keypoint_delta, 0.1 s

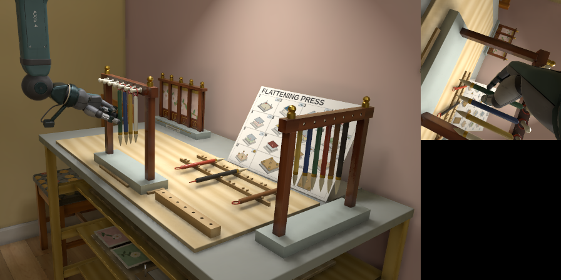R -260 275 1135, 89 45 -7, 9 -2 100, 8, tips 15 30 124, 15 63 126, 6 43 70. Base. Camera 462, 1 28 96, 100 -5 0

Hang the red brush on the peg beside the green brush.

R500500500500500495500500504t500499500i500500500m500500503 B500500500
